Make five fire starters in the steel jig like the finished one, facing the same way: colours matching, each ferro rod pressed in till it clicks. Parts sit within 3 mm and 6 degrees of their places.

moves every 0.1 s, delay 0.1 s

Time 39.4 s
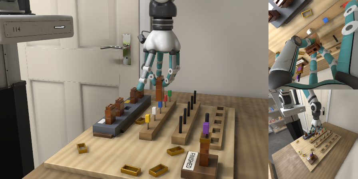C514 R518546455498600500594502467015t500484646i598468641m508513646r491513646l403468642e455405469

R460506537
R462510536501500501500i496501502r502491495
R468516530
R475521522
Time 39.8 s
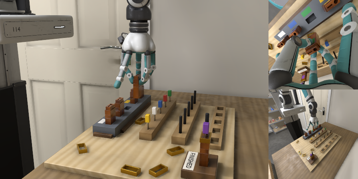C514 R501549471498600501594502467015t500484646i594469643m509513646r491513645l403468642e449400476

R485522512i498501501m497489494r502492496
R494518505
R498510501
hold
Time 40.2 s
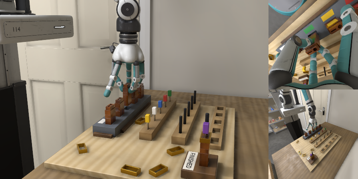C514 R495558478497600501594503467015t500484646i591470644m508513646r491513645l403468642e453403479

R499499499
hold
hold
Ri499500500m498488494
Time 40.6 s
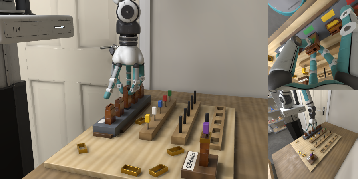C514 R495559477497600501594503467015t500484646i591471645m508513646r491513645l403468642e454403479

R499500500
R499501500500501500500
R499502500500502500500
R499504500
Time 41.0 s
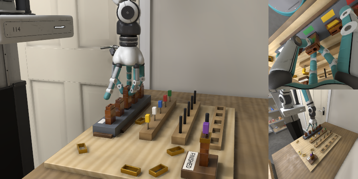C514 R495559478497600501594503466015t500484646i589471645m509512646r491513645l403468642e454404479

R499506499t500514492r501491496
R499509499
R498510499
R498509500
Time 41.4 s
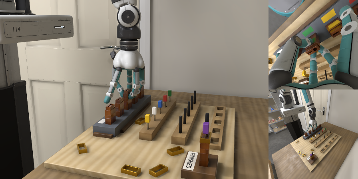C514 R495562477497600501594503465015t500484646i590471645m509512646r491513645l403468642e457406478

R499506500
hold
hold
Rm499488495r500491497
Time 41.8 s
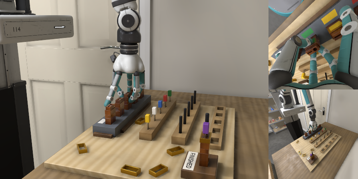C514 R495565478497600501594503465015t500484646i590471645m509512646r491513645l403468642e459408478

hold
Rt500507496m499494497r500496498l499500499
R498500499t500499500m499500500r500500499l499500500
Rm500501500
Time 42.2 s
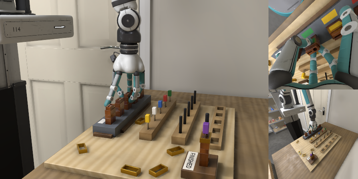C514 R495565478497600501594503465016t500483647i590471645m509512646r491513646l404469643e459408478

Rm501501500r499501500l498499499
R499500500t500500499r499501500
Rt500499499i502500499m502501499r498501500l499500499
R499493500t500495499i503499499m504504499r496504500l499500499
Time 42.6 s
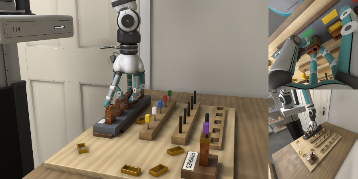C514 R495565478497600501594503465019t500482647i590471645m509514646r490515645l403468642e459408478

R499483500t500490500i512496493m507508500r494508501l491497493
R495476492500499499500t500492500i513496492l491497494
R489476479500496499500i513496491m503505501r497504501l485495489
R484481465500493500500i511496492l490497492
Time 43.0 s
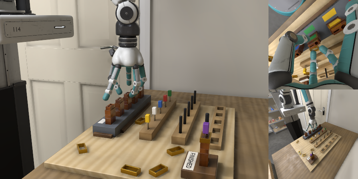C514 R494560477498600501594503466035t500474646i599468640m515520646r485521646l401468641e454404478

R480489456500490500500i509497493l494498495
R478495451500487500500i507498495l496499497
R478498450499485500500
R477499450499484499500l496499497
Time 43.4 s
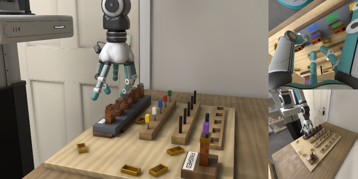C514 R486554456498600501598502483038t500472646i612464630m516522646r484522646l393465634e447399469

R477500450499483499500i501500499l495498495
R477502450499483500500
R478505450499483500500i502499498
R479511451499484499500l496499496
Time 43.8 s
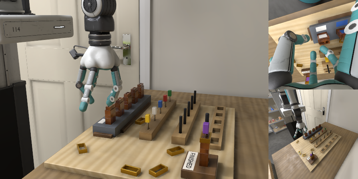C514 R477555438499600501600501504038t500472646i611464631m516522646r484522646l390464632e442399457

R479518454499485499500
R482525461499487500500
R487530471499490500500
R492531483499493500500
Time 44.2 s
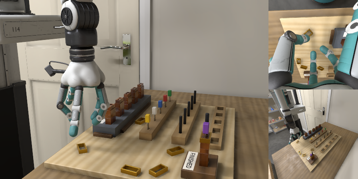C514 R469562419500600500597500526038t500472646i613463629m516522646r484522646l389464631e441405443

R495526493499495500500
R498516498
R499506500
R499501500
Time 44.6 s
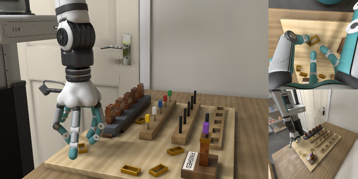C514 R467573414500600500594500533038t500472646i613463629m516522646r484522646l389464631e445413435

hold
hold
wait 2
R500500501
hold
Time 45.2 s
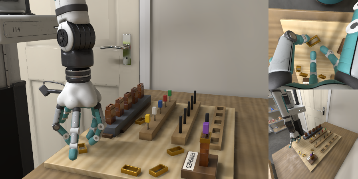C514 R467573414500600500594501533038t500472646i613463629m516522646r484522646l389464631e446413435

R500499500
hold
hold
R499506501m499499500r500499500l498499498
R499511501501500500500t500504500m498496500r502497500
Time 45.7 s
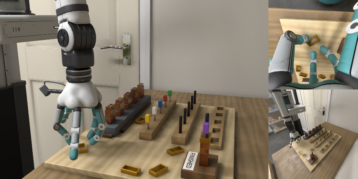C514 R468573414500600500594501533038t500472646i613463629m516522646r484522646l389464631e446414435

R499511500
R498507500m497496500r503497500
Rt500504500m497496500r503496500
Rm497496500
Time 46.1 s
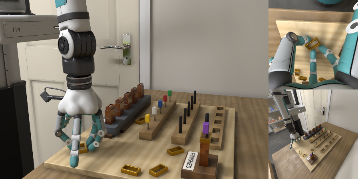C514 R467578414499600500594500533031t500476646i613463629m514518647r486519646l389464631e448417433

R499500500t500504501m497496500r503496500
Rt500504501m497496500r503496500
Rt500504500m497495499r503496500
Rt500500499m496495500r500499500
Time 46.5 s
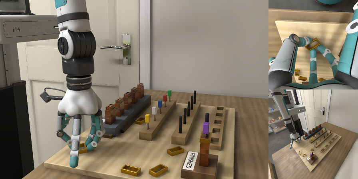C514 R467578414500600501594500533023t500480647i613463629m512516647r489515647l389464631e448417433

Rt500504498i499500501m497497498r501497498
R498499500t500507497i497501503m496495497r503495497l502501501
R498491500t500508497i494502506r503496497l505502504
R499478501500501500500i492503507r503496498l506502505
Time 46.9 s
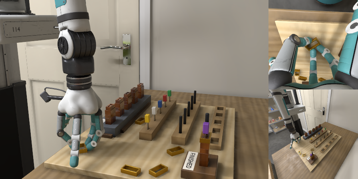C514 R468577414500600501594500533021t500480647i613463629m510514648r490514647l389464631e448417433

R502466507500503500500i493502506m498495497l504501503
R506459515500505500500i495502504l501500501
R510462527500506500500
R514470537500507500500
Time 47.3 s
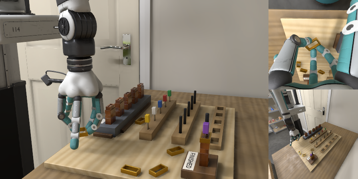C514 R469565417500600500596500529020t500481647i604466637m510514647r490514647l399467639e442407441

R517479545500508500500i497501502r501495498
R519486548500510500500
R519492549500511500500i497501502l501500500
R519495549501511499500i497501502
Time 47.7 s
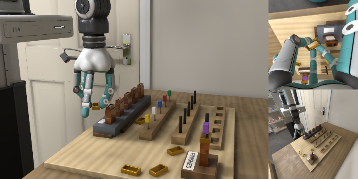C514 R476555435500600499599501517020t500481647i601467639m510514647r490514647l397467638e441399456

R519497549501511499500
R519499549501511500500i498501501m499495498l504501502
R519500549501511500500l506502504
R519500549501511499500i498500501l506502504
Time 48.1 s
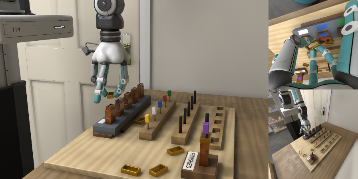C514 R484554456500600499600500501020t500481647i598468641m510514647r490514647l399467639e445398468

R519499549501511499500i497501501l505502503
R519499550501511499500
R519500550501511500500i497501501
R520500549501510500500
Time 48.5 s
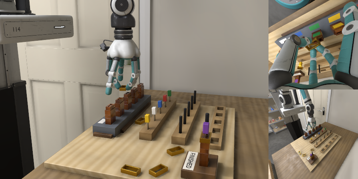C514 R493554478500600499599500484020t500481647i595469642m510514647r490514647l406469643e449399479

R520500548501509500500
R519499547501508499500
R516499543500506499500
R513499536500504500500
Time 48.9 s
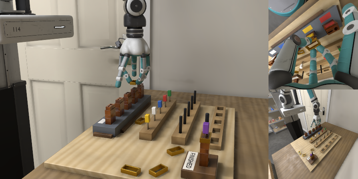C514 R501554496500600500596500472020t500481647i593470643m510514647r490514647l407470643e452402491

R508503524501503500500
R505506513
R501505505
hold
